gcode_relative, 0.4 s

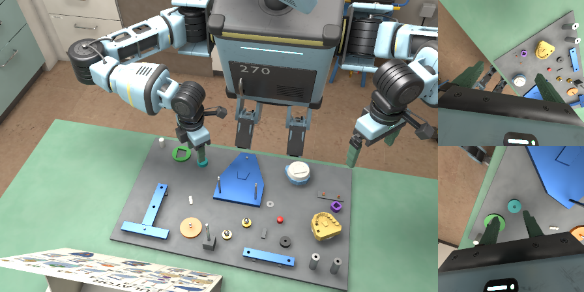R 376 -174 963, 0 0 -100, 72 70 0, 50. L 414 274 1119, 0 0 -100, 70 -72 0, 110. Base. Camera 1042 96 1843, -61 -18 -77, -23 97 -5

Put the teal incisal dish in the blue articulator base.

T1 G91 G1 X-2.4 Y9.4 Z-8.1
